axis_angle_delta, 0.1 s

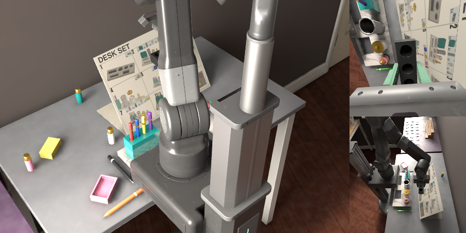R 402 -209 1055, 0 0 -100, 100 -1 0, 39. Base. Camera -641 573 1926, 59 -45 -67, -62 -78 -2

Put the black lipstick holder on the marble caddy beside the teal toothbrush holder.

position: -0.2 0.1 0.1; rotation: -0.58 -0.81 -0.02 0.2; gripper: 3.0
base: -2.5 2.1 0.0
